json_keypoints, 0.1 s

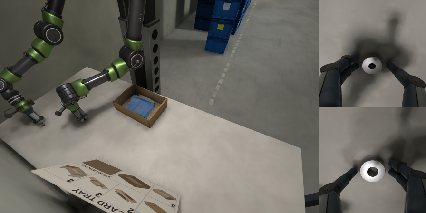R 648 -173 17, 0 0 -100, 1 -100 0, 72, tips 0 -45 145, 12 44 147, -12 44 147. L 502 11 18, 0 0 -100, 0 -100 0, 60, tips 0 39 145, 12 -38 147, -12 -39 147. Base. Camera 661 693 693, -54 -38 -76, -56 83 -2
{"right": {"points": [647.8, -172.7, 137.3, 647.6, -127.1, 17.2, 648.2, -218.8, 17.4], "thumb": [0.0, -44.7, 145.4], "index": [11.5, 44.0, 146.6], "middle": [-11.5, 44.1, 146.7]}, "left": {"points": [501.6, 11.3, 137.8, 501.9, -29.1, 17.9, 501.7, 51.3, 17.8], "thumb": [0.0, 39.2, 145.4], "index": [11.5, -38.1, 146.9], "middle": [-11.5, -38.6, 146.8]}, "base": [0.0, 0.0, 0.000]}

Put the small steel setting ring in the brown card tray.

{"right": {"points": [647.7, -172.6, 137.3, 647.5, -130.2, 17.2, 648.0, -215.7, 17.4], "thumb": [0.0, -42.7, 145.4], "index": [11.5, 40.4, 146.6], "middle": [-11.5, 40.4, 146.7]}, "left": {"points": [501.6, 11.3, 137.9, 501.9, -26.0, 17.9, 501.7, 48.2, 17.8], "thumb": [0.0, 37.2, 145.4], "index": [11.5, -36.0, 146.9], "middle": [-11.5, -35.6, 146.8]}}
